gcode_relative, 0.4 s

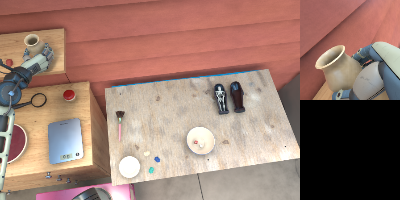R 802 -20 1320, 93 17 -33, 18 -98 -2, 52, tips 14 9 104, 17 74 106, 3 73 105, -11 71 102, -23 69 92. Camera 248 -341 2026, 39 -7 -92, -14 -99 2

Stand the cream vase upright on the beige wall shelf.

G91 G1 X0.0 Y0.0 Z0.0 A0.0 B0.0 C0.0 S58.7
M100 (thumb) -0.9 -39.1 8.2
M100 (index) -0.5 25.5 2.0
M100 (middle) 0.0 16.4 2.2
M100 (ring) -1.1 9.3 0.9
M100 (little) -0.1 3.2 0.0
